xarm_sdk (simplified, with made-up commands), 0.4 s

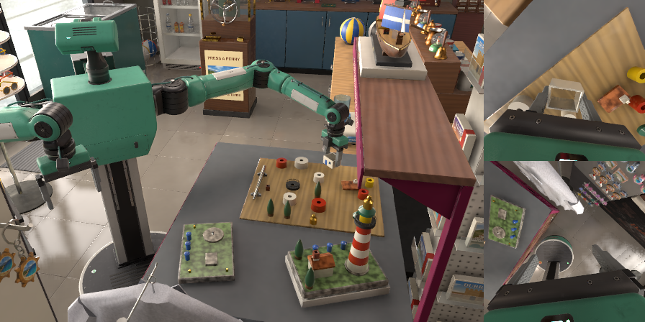R 564 -149 341, 0 1 -100, 19 -98 -1, 110. L 348 814 63, 1 0 -100, 99 10 1, 57. Base. Camera 1501 -85 954, -78 33 -53, 41 91 -2
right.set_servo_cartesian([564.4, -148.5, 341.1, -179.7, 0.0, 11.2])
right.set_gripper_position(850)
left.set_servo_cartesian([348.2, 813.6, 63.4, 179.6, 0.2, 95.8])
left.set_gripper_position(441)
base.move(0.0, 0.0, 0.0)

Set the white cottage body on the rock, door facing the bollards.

right.set_servo_cartesian([564.5, -148.6, 341.5, -179.7, -0.1, 11.2])
left.set_servo_cartesian([369.3, 761.7, 116.8, 179.6, 0.2, 93.5])
left.set_gripper_position(364)
